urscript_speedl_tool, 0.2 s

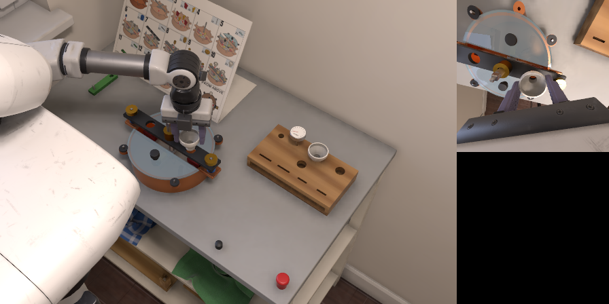R -88 987 798, 0 100 0, 99 0 -12, 51. Base. Camera 1949, 0 80 61, 100 -1 0

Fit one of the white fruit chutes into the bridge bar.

speedl(in_tool([-0.006, 0.006, 0.008, 0.01, 0.06, 0.00]), a=5)
rq_move(148)
set_base([0.000, 0.000, 0.00])
